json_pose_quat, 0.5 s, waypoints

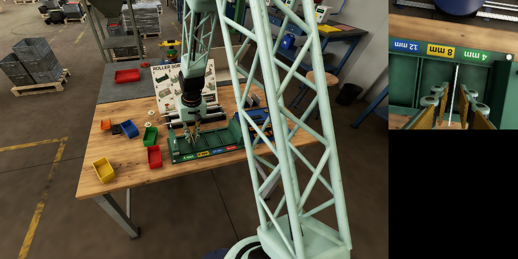R 650 44 65, 0 0 -100, 0 100 0, 20. Base. Head -15 45. Camera 59 189 738, 68 -18 -71, -26 -97 0
{"arm": {"position": [0.650, 0.044, 0.065], "rotation": [0.000, -0.002, 1.000, 0.001], "gripper": 0.020}, "base": [0.000, 0.000, 0.000], "head": [-0.260, 0.785]}

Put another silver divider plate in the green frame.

{"arm": {"position": [0.649, 0.044, 0.077], "rotation": [0.000, 0.000, 1.000, -0.001]}, "base": [0.000, 0.001, 0.000], "head": [-0.262, 0.785]}
